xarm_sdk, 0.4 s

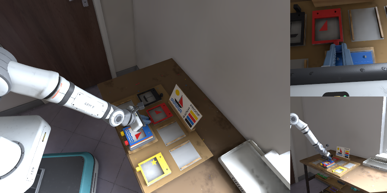R 682 157 843, 61 26 -75, 40 -92 0, 13. Base. Camera 657 -212 1548, 3 59 -81, 100 -5 0
arm.set_servo_cartesian([681.6, 156.5, 843.0, 179.7, -41.7, 23.7])
arm.set_gripper_position(99)
base.move(0.0, 0.0, 0.0)

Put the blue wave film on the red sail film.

arm.set_servo_cartesian([681.7, 156.6, 839.8, 179.8, -41.5, 23.6])
arm.set_gripper_position(0)
base.move(-0.2, 0.0, 0.0)
